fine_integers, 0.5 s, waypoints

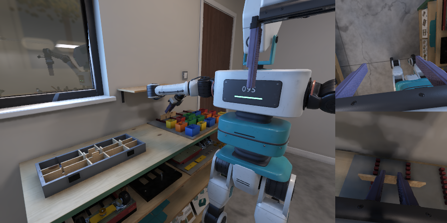R -138 -702 101, -2 -67 -75, -100 2 0, 31. L 414 150 413, 0 0 -100, 0 -100 0, 128. Base. Camera 793 185 443, -70 -67 -26, -69 73 -2
-13830,-70171,10076,17736,-18142,6761,3077,41434,15012,41305,-31411,-17,-3,12800,0,0,0

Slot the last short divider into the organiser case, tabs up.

-9379,-66066,15078,18920,-17167,7192,1977,41434,15024,41303,-31415,-16,-1,12800,-16,1,0
